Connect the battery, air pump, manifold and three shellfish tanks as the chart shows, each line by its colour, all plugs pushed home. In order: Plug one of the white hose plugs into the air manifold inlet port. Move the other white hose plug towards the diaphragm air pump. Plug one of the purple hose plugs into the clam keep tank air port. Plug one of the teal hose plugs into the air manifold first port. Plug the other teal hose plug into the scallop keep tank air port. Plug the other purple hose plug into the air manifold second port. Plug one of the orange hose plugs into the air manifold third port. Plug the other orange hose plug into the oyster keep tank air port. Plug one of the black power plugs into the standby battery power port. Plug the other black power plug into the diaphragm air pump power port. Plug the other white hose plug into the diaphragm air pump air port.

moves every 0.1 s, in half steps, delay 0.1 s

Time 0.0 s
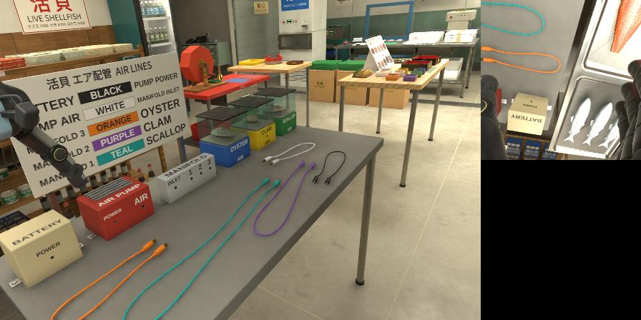C524 R415555346501600501455501411152t500408676i530590678m500590678r470590678e489396335

hold
Ri500503499r500503499
Ri500513494r500513494
Ri500520490r500520490
Ri500528483r500528483
Ri500522485r500522485
Ri500512491r500512491
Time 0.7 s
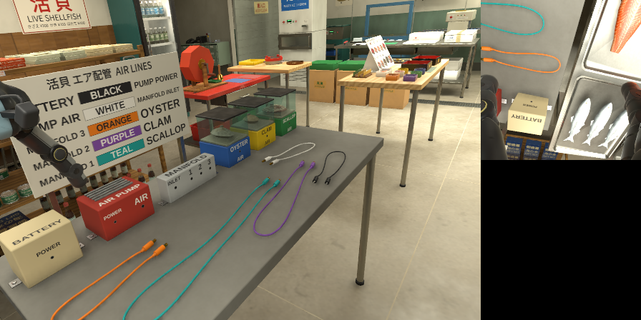C524 R415555346501600501455501411152t500407676i530615665m500590678r470615665e489396335

Ri500506495r500506495
Ri500503497r500503497
hold
R514498499502496502500t500504500i500502498m500497500r500502498
R538494495504490506500t500507500m500493500
R567490491505482514500t500510500m500490500
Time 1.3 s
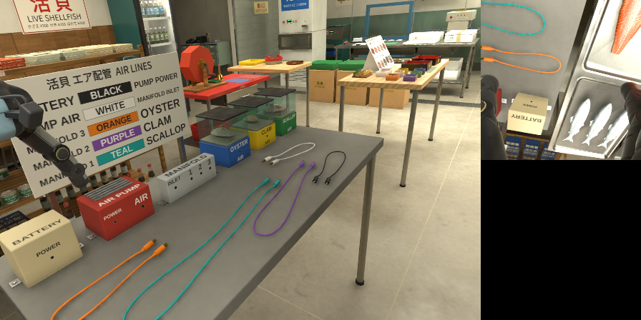C524 R417555346499600502457501410152t500410676i530621660m500588678r470621660e489395335

R595492489507474521500t500510500m500490500
R611500490508468525500t500510499m500490499
R615510488506466526500t500508499m500490499
R613520488504464526500t500507500m500489500
R611528490504464526500t500506500m500489500
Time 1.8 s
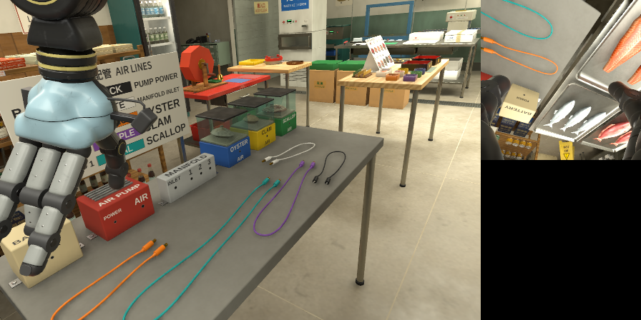C524 R443555343478597504482500402124t500424676i530622660m500571678r470622660e501380334

R607536489502468524500t500507500m500489500e498512524
R601542489500472522500t500507500m500489500
R587540494499476520500t500508500m500489500
R567534495497482514500t500508499m500489500
R540524495499490508500t500509499m500488497
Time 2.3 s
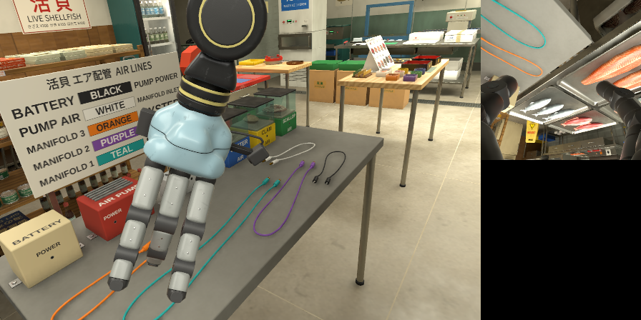C524 R469564341458591496509500400098t500433676i530622660m500555678r470622660e500384340

R518512497t500509500m500488492
Rt500509500m500488487
Rt500510500m500490485
Rt500509500m500490490
Rt500510496m500490495
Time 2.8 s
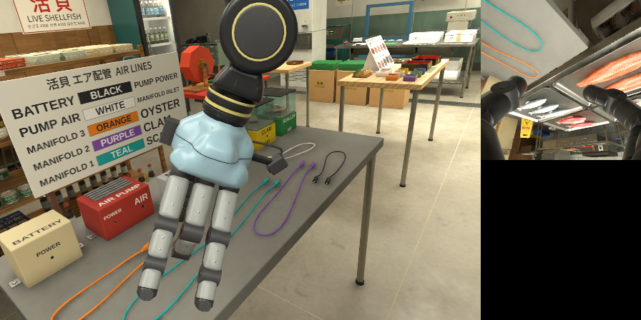C524 R473567341457590495512500401066t500446676i530622660m500535663r470622660e497388343

Rt500510491m500491499
Rt500511486m500494499 B500500497
Rt500511486m500497500 B500500490
Rt500510490 B500500479
Rt500508495 B500500469
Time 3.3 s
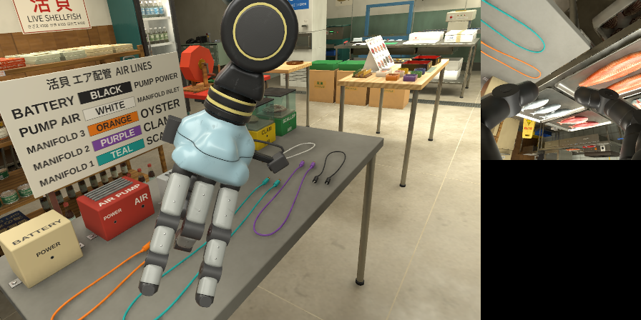C524 R473567343457590496510500401039t500463661i530622660m500526660r470622660e498388344

Rt500507499 B500500459
R502500502t500500502 B500500451
Rt500501501i500501499m500490496r500501499 B500500443
Rt500503500i500504496m500500499r500504496 B500500436
R500498502m500502500 B500500431
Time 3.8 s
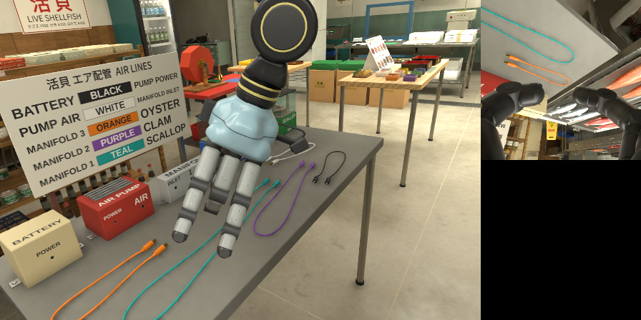C524 R484567365457590504493500400029t500469659i530621660m500521659r470621660e507388360

Rm500505502 B500500427
B500500425
R502500500 B500500423
B500500424
B500500426
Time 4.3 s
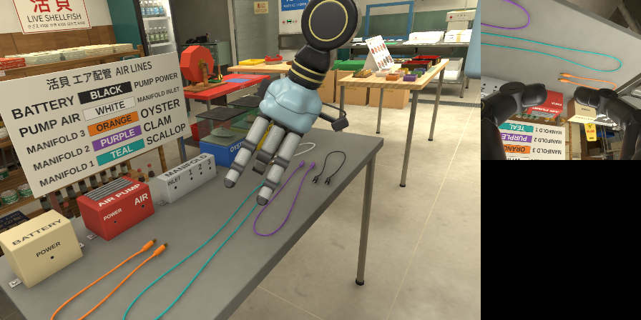C524 R508567394459590515466500406030t500472658i530622660m500525660r470622660e529388383

B500500430
B500500435
B500500441
B500500448
R498500500 B500500457
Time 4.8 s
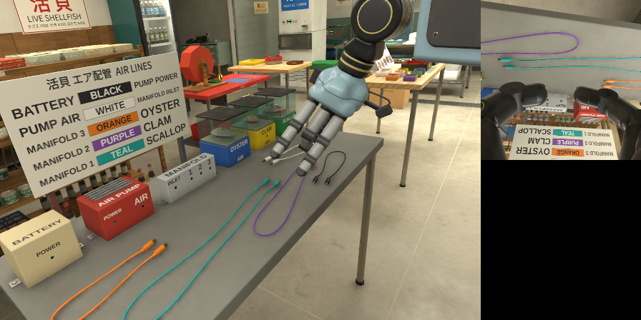C524 R535567414464590524444500417030t500472658i530622660m500525660r470622660e554388399

B500500466
R498500498 B500500476
B500500487
R498500498 B502500496
B510500500
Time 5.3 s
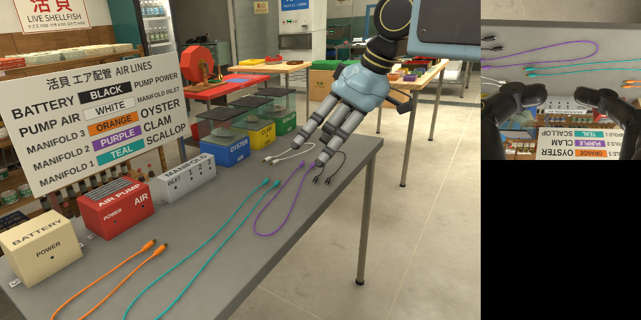C524 R547567419466590528436500423030t500472658i530622660m500525660r470622660e566388403

B521500501
B532500501
B542500500
R500500502 B551500500
B559500500
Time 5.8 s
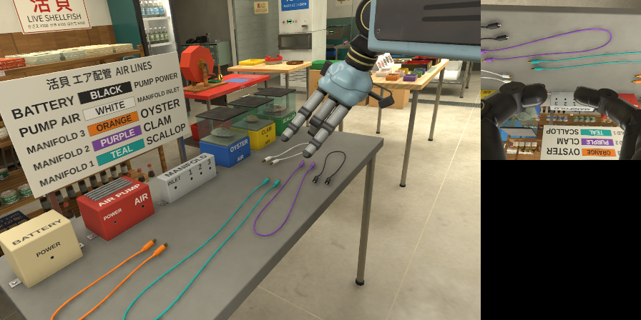C524 R542567434466590528436500423030t500472658i530622660m500525660r470622660e562388416

B564500500
B567500500
B567500500
B565500500
B561500500
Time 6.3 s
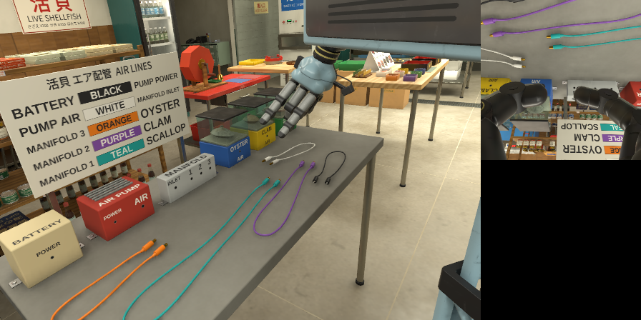C524 R532567467466590528436500423030t500472658i530622660m500525660r470622660e552388448

B556500500
B548500500
B538500500
B527500500
B515500500
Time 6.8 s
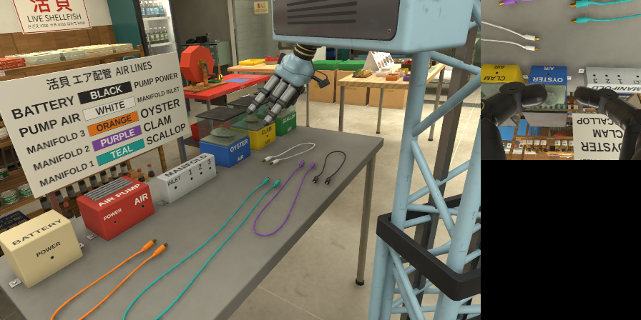C524 R524567493467590528436500423030t500472658i530622660m500525660r470622660e544388477

hold
hold
hold
hold
R499512518496490498500
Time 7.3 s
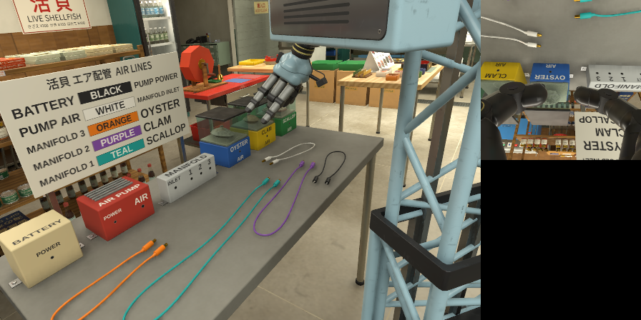C524 R524567494466590528436500423030t500472658i530622660m500525660r470622660e543388478

R498526534492478493500
R499542548491468491500
R496552556489464489500
R496552552489466489500
R499542540493472489500
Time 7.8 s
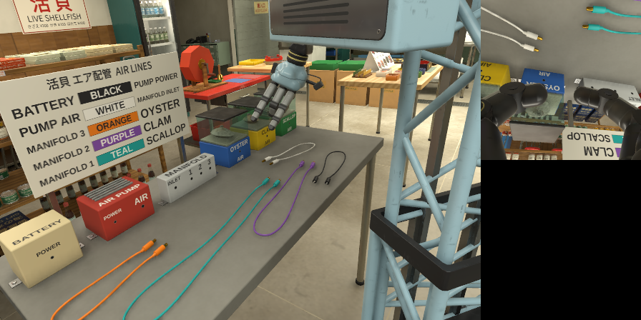C524 R523578506469594511460498409030t500472658i530622660m500525660r470622660e556397488

R500534530495478492500
R498532526494480494500
R498536528494480494500
R499544536497476492500e604580537
R499558544497472490500e580596538
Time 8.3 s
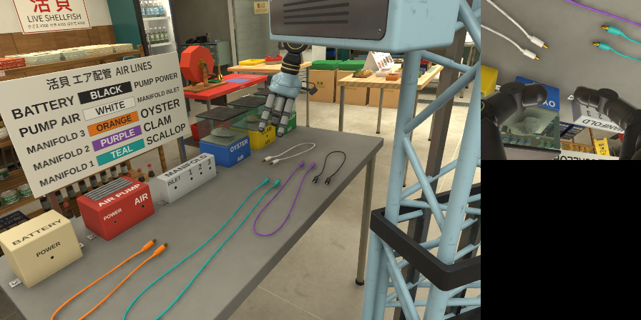C524 R523587512475597502477496403030t500472658i530622660m500525660r470622660e575408495

R495568546495470488500e548600535
R495578546497470488500e516604533
R495580544499472490500e500600528
R497568536499480492500e491580519
R498548526500488494500e487550511
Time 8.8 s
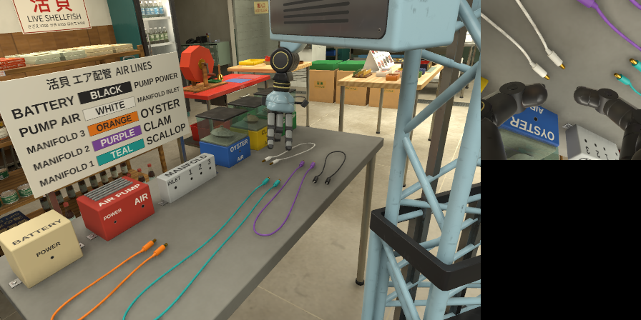C524 R523606524486599492504493400030t500472658i530622660m500525660r470622660e588436505

R499524512502494496500e488522505
Re490502501
R500500500
hold
R500500500500500500500
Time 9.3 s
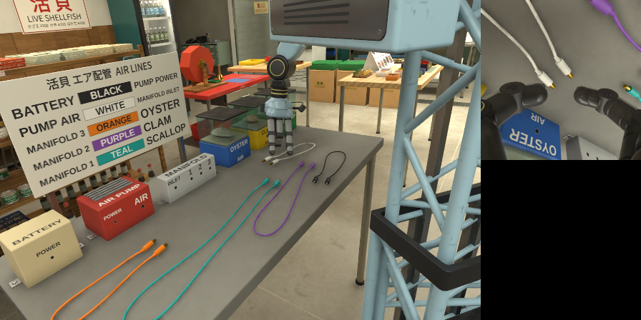C524 R522611526489599492507493401030t500472658i530622660m500525660r470622660e586443506

hold
R500506498t500497500m500503500
R502516498500504500500t500496500m500504500
R504526496500506500500
R504534494500508500500t500498500
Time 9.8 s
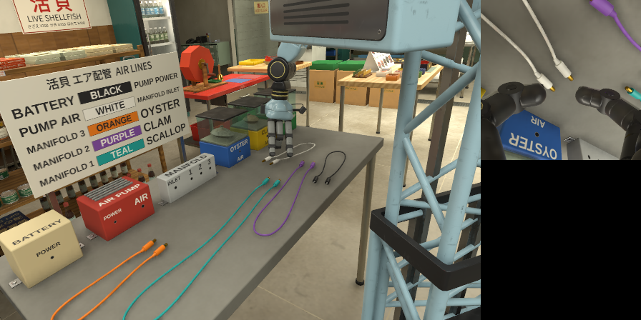C524 R523614526488599492505493400036t500469658i530622660m500528660r470622660e585445506

R504540494500508500500
R504540496500506500500
R502536498
R502528498
R502518498
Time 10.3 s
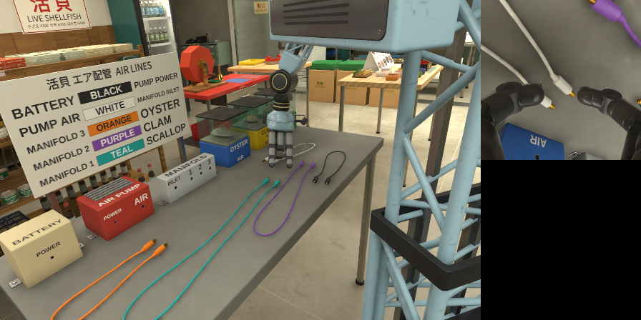C524 R524623525488599493501493400037t500469658i530622660m500529660r470622660e583451507

hold
hold
hold
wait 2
R500504500
R500510500
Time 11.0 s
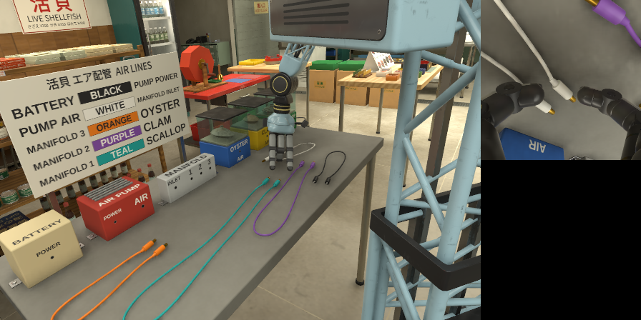C524 R524625525488599493501493400037t500469658i530622660m500529660r470622660e582453508

R500512500
R498512500
R498510500
R500512498
R500512498
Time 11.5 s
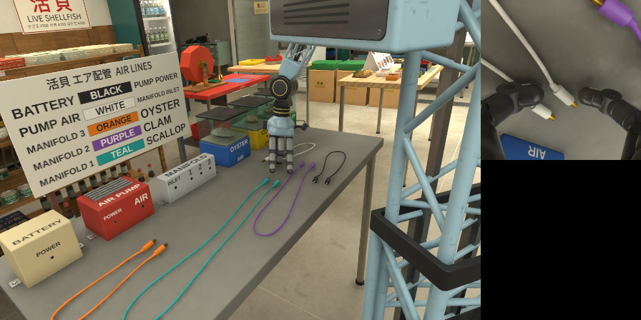C524 R524628525488599493501493400037t500469658i530622660m500529660r470622660e582456508

R500510498500502500500
R500500500500500500500
hold
hold
hold
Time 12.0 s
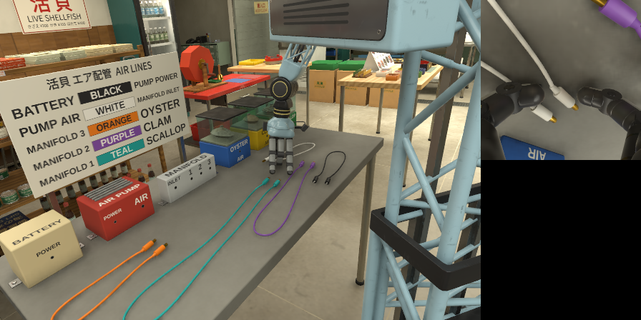C524 R524629525488599493501493400037t500469658i530622660m500529660r470622660e581456508

hold
hold
R494506498
R490510495t500503500i500503497m500498500r500503497
R492510495t500506501m500495500
Rt500505501m500495500
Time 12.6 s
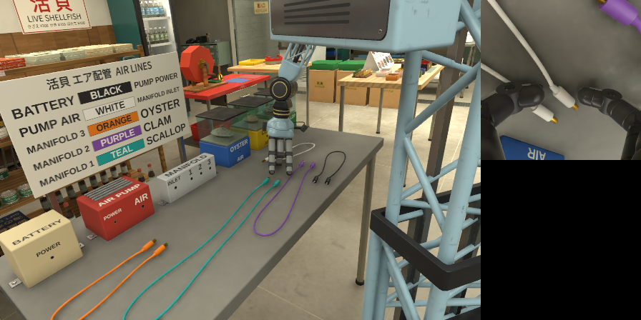C524 R523629525488599494501494400035t500470657i530621660m500528660r470621660e579456508

Rm500495500
Rt500503501m500495500
Rm500495500
Rt500503501m500495500
Rt500503501m500495500
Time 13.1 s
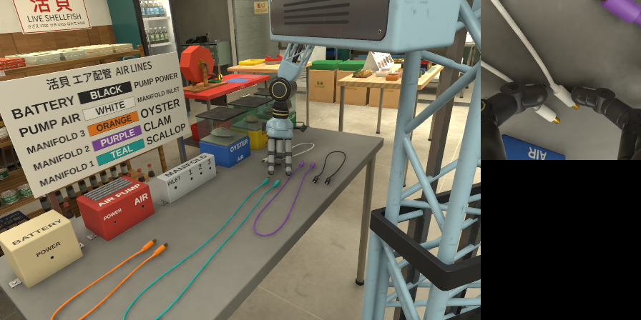C524 R523629525488599494501494400024t500473657i530621660m500521660r470621660e579456508

Rt500504501m500495500
Rm500495500
Rt500504501m500495500
Rt500504501m500495500
Rt500501501m500495500
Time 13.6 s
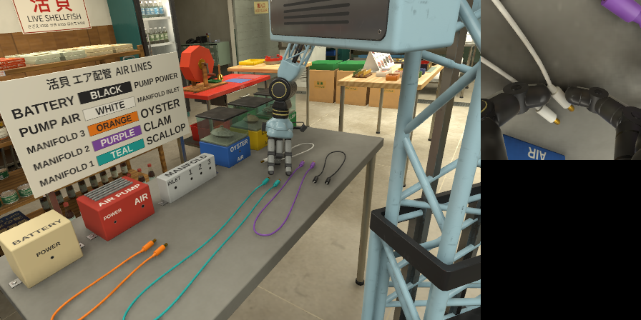C524 R523629525488599494501494400015t500476657i530621660m500514660r470621660e579456508

Rt500507497i500502498m500488493r500502498
Rt500515492i500499501m500476484r500499501
Rt500522488i500495504m500469476r500495504
Ri500493505r500493506
R500504496498502500500i500492506r500492506
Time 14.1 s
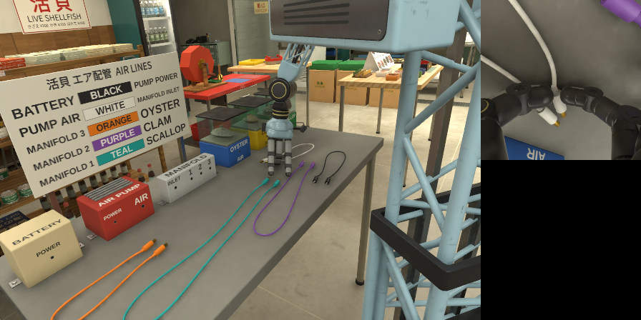C524 R523630525488599494501494400006t500480655i530619662m500509659r470619662e579457508

Ri500492506m500470477r500493505
Rt500520490i500492505m500469477
R500506500i500492506r500499501
hold
R498502500t500520489i500492505m500468475
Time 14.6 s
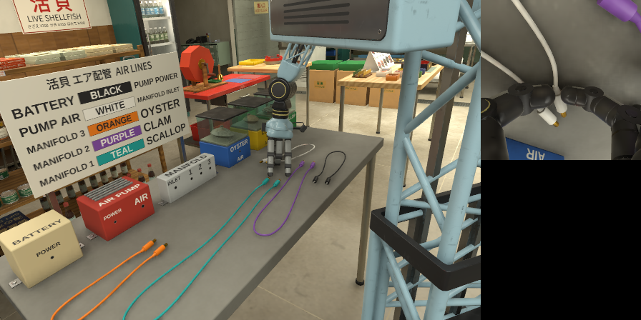C524 R523629525488599493501493400005t500482656i530614666m500510660r470607671e580457508

R494484494i500494504
R487460487500502502500
R466442468494508502500
R448436446486512501500t500517491m500471479r500499501
R433444429482516501500t500516491i500503498m500472480
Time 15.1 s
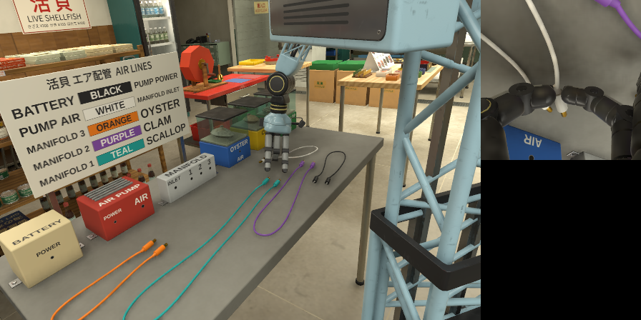C524 R519622521487599491498491400005t500482656i530604673m500510660r470608670e579450508

R425452421478520500500t500518490m500469478
R422462414474522502500t500520488m500467474
R420470414472524504500
R420478412472526506500i500504497
R420484414471526508500
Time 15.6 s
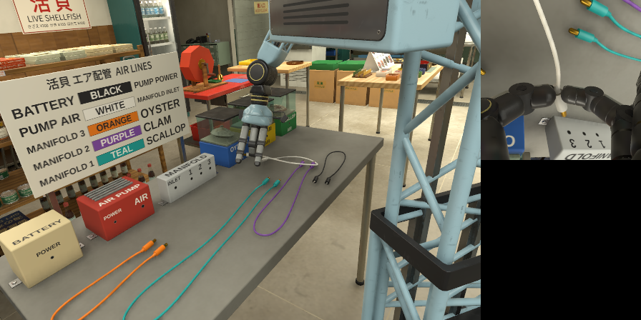C524 R500610499483595474480471406005t500482657i530604673m500510661r470606672e575446507

R420490412471526510500
R420494412471526512500
R418498412473526512500
R418506412475526512500
R420518412477524512500
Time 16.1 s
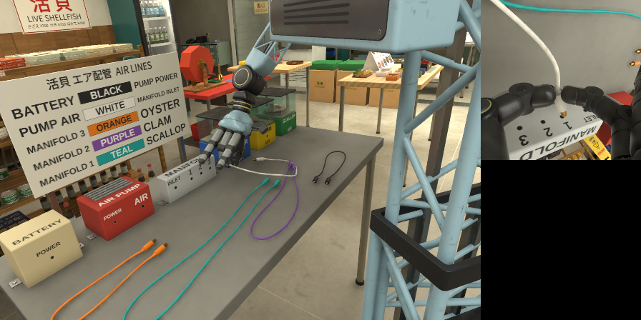C524 R478607475468585458462448424005t500482657i530602674m500510661r470606672e574458508

R422528418479520515500
R420538438485518513500
R418544464489514509500
R430540493494508506500
R453530515
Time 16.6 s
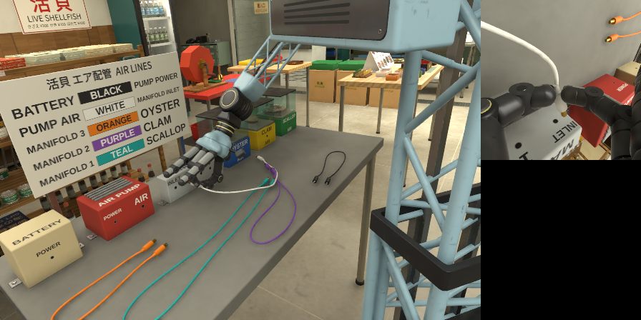C524 R456615457453574452455433440005t500482657i530602674m500510661r470606672e568480507

R477516516
R493506508500502502500t500519489m500469476
Rt500517490i500505497m500471478
Rt500514492i500503498m500476483r500499500
Rt500511495m500480488
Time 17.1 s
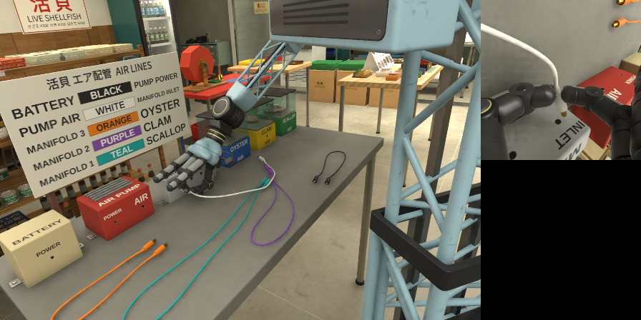C524 R450619459451573452455432442005t500482657i530602674m500510661r470606672e566487506

R496500502494506496500t500510495i500503498m500482489r500501499
R494498504491512489500t500510495r500505497
R494498504487516487500
R494498504487516487500t500512494i500505496m500479486r500507496
R494498504487514487500t500514492m500476483
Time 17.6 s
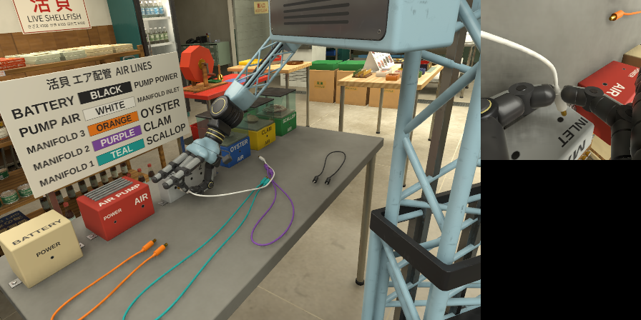C524 R449619460452573451447432450005t500481657i530603674m500510661r470602674e564486506

R494498506489514489500t500516491m500473481
R492500503492508493500t500518489i500506496m500471477
R494502504t500520488m500468475r500501499
R492502503i500506496
R492502503t500516491i500503498m500473480r500499501
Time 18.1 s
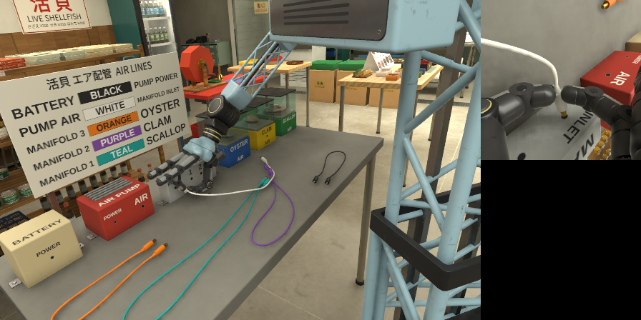C524 R447619461453573450438432461005t500482657i530603674m500510661r470607671e561485506

R492500503t500513493i500501499m500477485r500493504
R494500506t500509495i500502499m500482489r500494504
R494498506i500505497r500498501
R494498506t500511494i500507496m500481487
Rt500513492m500478484r500504497
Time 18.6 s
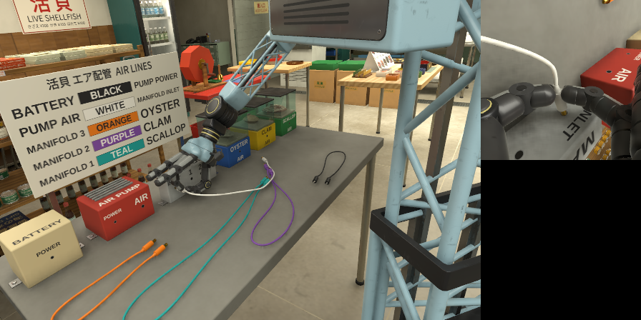C524 R445619462453573450438432461005t500481658i530602674m500510662r470603673e560486505

Rt500515491i500504497m500475482
Rt500517490m500472479r500508495
Rt500519488m500469476
R496500504t500521487i500497501m500467473
R495500508i500495503
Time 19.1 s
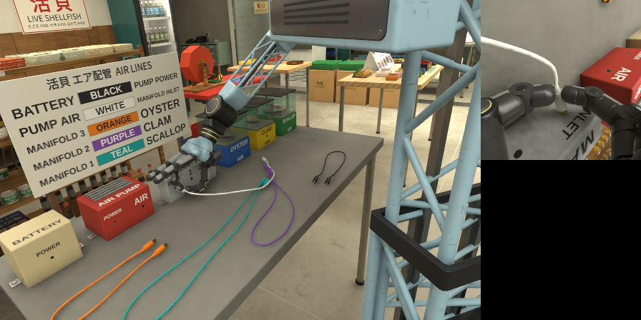C524 R445619462453573450438432461005t500482657i530607671m500510661r470602674e559486505

R493500510i500494503
R491498511500502500500i500494503
R489498511
R487498515i500496502
R485498517
